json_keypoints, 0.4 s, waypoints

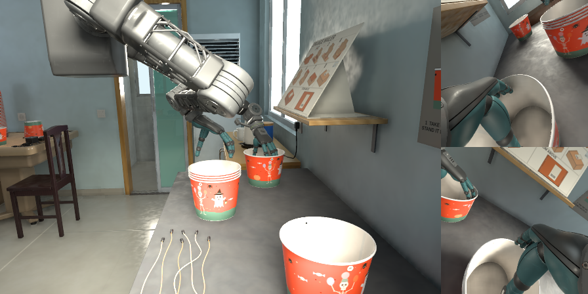R 346 10 212, 0 0 -100, 92 -39 0, 96, tips 15 -12 123, 21 105 125, 4 107 125, -13 107 121. L 619 230 113, 0 0 -100, -16 99 0, 96, tips 9 24 117, 23 -116 120, 4 -126 119, -15 -124 114. Base. Camera 101 -958 453, 26 94 -21, 96 -27 -2
{"right": {"points": [345.2, 10.2, 332.1, 292.3, 32.9, 211.9, 399.1, -12.3, 212.3], "thumb": [14.7, -12.5, 122.9], "index": [21.0, 104.7, 124.6], "middle": [4.1, 106.6, 125.1], "ring": [-12.9, 107.2, 121.5]}, "left": {"points": [618.0, 229.3, 232.7, 609.3, 286.8, 112.8, 627.8, 172.3, 112.6], "thumb": [9.3, 24.2, 117.1], "index": [23.4, -115.9, 119.7], "middle": [3.5, -125.6, 119.3], "ring": [-14.9, -123.9, 114.2]}, "base": [0.0, 0.0, 0.000]}

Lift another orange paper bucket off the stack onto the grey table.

{"right": {"points": [343.5, 16.2, 332.6, 290.8, 39.2, 212.4, 397.6, -6.0, 212.9], "thumb": [14.7, -12.6, 122.9], "index": [21.3, 105.9, 123.8], "middle": [4.0, 107.2, 125.3], "ring": [-12.9, 107.1, 121.5]}, "left": {"points": [617.6, 229.3, 231.7, 608.8, 286.9, 111.9, 627.4, 172.4, 111.6], "thumb": [8.8, 30.3, 113.6], "index": [23.4, -117.0, 119.5], "middle": [3.2, -130.0, 117.2], "ring": [-15.8, -128.1, 111.7]}, "base": [0.0, 0.1, 0.000]}
